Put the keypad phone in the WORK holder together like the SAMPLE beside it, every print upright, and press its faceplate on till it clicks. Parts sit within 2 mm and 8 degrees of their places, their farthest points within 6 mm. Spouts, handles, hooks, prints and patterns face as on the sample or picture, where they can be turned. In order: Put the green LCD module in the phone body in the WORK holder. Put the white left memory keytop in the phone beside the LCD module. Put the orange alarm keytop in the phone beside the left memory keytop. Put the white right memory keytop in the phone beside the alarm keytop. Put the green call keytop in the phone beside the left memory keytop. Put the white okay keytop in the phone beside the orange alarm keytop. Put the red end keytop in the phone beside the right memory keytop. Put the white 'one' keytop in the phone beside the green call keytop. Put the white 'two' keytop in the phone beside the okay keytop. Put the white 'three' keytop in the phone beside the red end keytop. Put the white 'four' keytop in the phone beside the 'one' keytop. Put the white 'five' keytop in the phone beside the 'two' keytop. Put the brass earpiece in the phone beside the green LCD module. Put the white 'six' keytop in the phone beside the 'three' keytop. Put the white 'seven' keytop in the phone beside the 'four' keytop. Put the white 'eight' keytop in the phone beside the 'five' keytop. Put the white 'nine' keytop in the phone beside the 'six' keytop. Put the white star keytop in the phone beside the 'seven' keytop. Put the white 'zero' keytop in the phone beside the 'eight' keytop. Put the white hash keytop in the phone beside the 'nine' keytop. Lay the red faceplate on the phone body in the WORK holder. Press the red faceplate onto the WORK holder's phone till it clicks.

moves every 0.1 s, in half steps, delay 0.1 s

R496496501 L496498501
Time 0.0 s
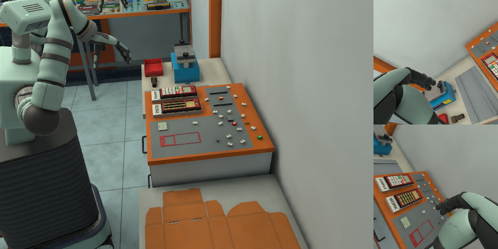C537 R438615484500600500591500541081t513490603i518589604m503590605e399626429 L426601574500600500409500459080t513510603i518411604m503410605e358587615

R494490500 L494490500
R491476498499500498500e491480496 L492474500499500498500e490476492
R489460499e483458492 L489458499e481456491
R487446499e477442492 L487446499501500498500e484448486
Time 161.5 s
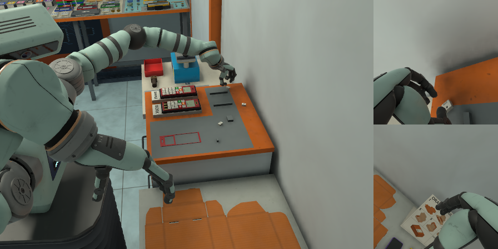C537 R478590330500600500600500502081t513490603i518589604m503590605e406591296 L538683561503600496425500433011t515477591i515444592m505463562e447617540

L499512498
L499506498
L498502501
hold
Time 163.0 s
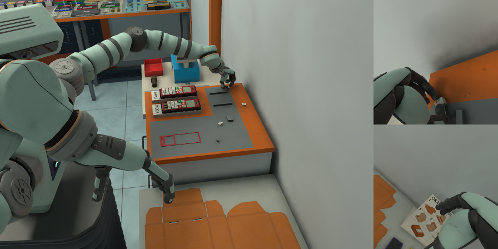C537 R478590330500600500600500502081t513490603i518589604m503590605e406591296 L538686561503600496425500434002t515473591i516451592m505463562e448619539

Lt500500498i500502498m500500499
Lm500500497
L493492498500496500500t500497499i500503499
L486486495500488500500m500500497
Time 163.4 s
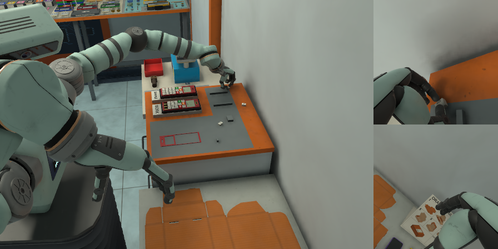C537 R478590330500600500600500502081t513490603i518589604m503590605e406591296 L538686561503600496425500434003t515474590i516453591m505463561e448619539

L473474484500472500500m500500498
L456460474500456500500m500500498
L442452468499438498500
L432452462499426498500
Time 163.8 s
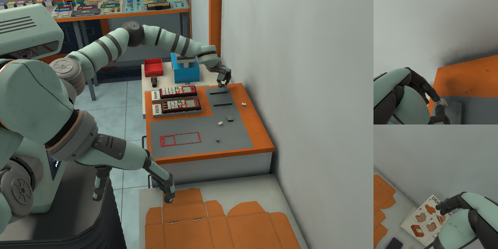C537 R478590330500600500600500502081t513490603i518589604m503590605e406591296 L533681558504600497440500420003t515474590i515454592m505463558e445613540

L428462461500422500500
L428478461500420500500
L429490459498420501500
L429494459499420502500
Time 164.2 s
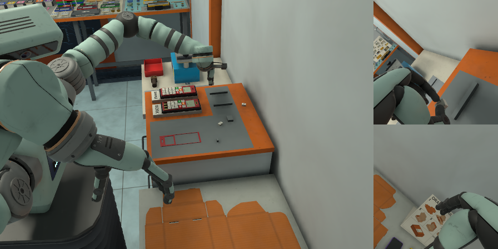C537 R478590330500600500600500502081t513490603i518589604m503590605e406591296 L518674550508600500494500400003t515474590i516454592m506463558e443605540

L427496459501420502500
L425498460501420502500
L427498459500420500500
L427498459498418501500
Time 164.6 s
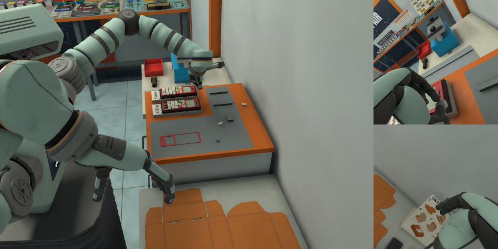C537 R478590330500600500600500502081t513490603i518589604m503590605e406591296 L502674541508600504551500414003t515474590i516454592m506463558e445602538

L427498459499418502500
L427498459499420502500
L429500459500420500500
L430504461500422500500
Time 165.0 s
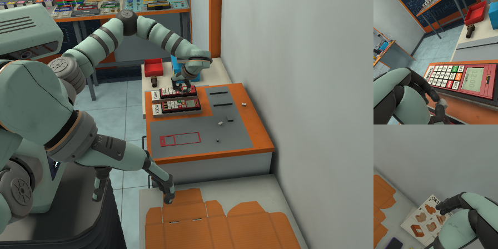C537 R478590330500600500600500502081t513490603i518589604m503590605e406591296 L487674533505600508591499459003t515474590i516454592m506463558e442604540

L437510467499432502500
L449516472499444502500e475512517
L466516482499464502500e486508510
L483508490498482501500e491508506
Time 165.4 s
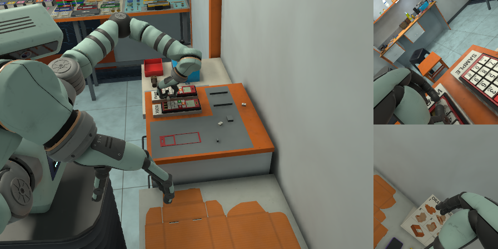C537 R478590330500600500600500502081t513490603i518589604m503590605e406591296 L474676525500599510600499508003t515474590i516454592m506463558e436607545

L493502496498492501500e499506502
L498500499
hold
hold
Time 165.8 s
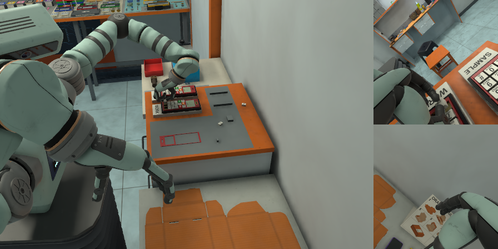C537 R478590330500600500600500502081t513490603i518589604m503590605e406591296 L472678524498600510599500517003t515474590i516454592m506463558e434608546

L499498502
L497500503
L497504503
L498504501
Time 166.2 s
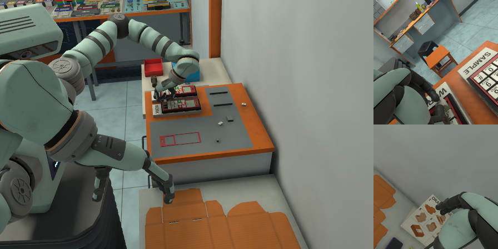C537 R478590330500600500600500502081t513490603i518589604m503590605e406591296 L472678524498600509599500517003t515474590i516454592m506463558e434608546

L498504501
L498502501
L498502499
hold
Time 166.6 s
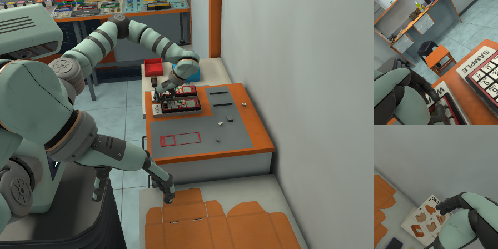C537 R478590330500600500600500502081t513490603i518589604m503590605e406591296 L472679525498600509599500517003t515474590i516454592m506463558e434609546

L498500501
hold
hold
hold
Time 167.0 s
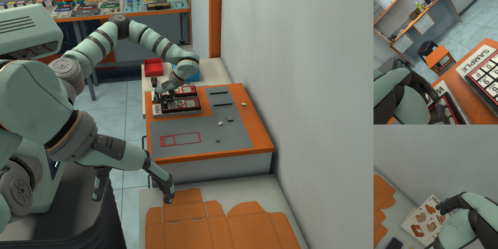C537 R478590330500600500600500502081t513490603i518589604m503590605e406591296 L472680525498600509599500517003t515474590i515454592m506463558e435609546

L498496501t500499499i500501499
Lt500499500i500501500
L498494499t500501500i500499500
L498494499t500502500i500498500
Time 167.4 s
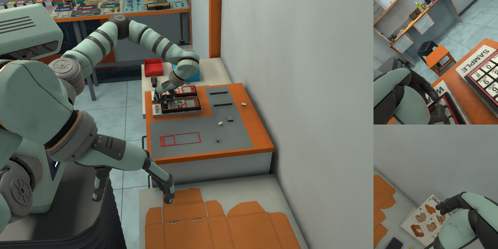C537 R478590330500600500600500502081t513490603i518589604m503590605e406591296 L472680525498600509599500517003t515474590i515453592m506463558e435609546

L503490497500502500500t500503500i500497500
L511484493500506500500t500505500i499491500m500500502
L532476481500518500500t500503500m500500503
L556470469500528500500t500501500m500500504
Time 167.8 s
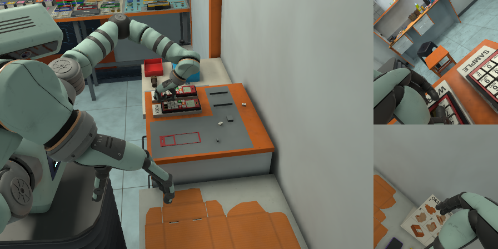C537 R478590330500600500600500502081t513490603i518589604m503590605e406591296 L473678524499600509599500515008t515477590i515450592m505463558e436608546

L579478454498538499500t500499500
L595488444498548499500
L602494440498552501500m500500501
L604498439498552501500
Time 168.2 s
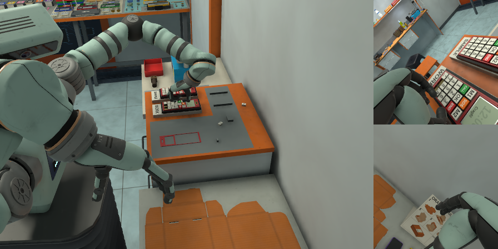C537 R478590330500600500600500502081t513490603i518589604m503590605e406591296 L490674515501600508599500487011t515478590i515444592m505463562e451607534

L603508442498552499500
L599516445498552499500
L585524453498544499500
L565528464499534498500
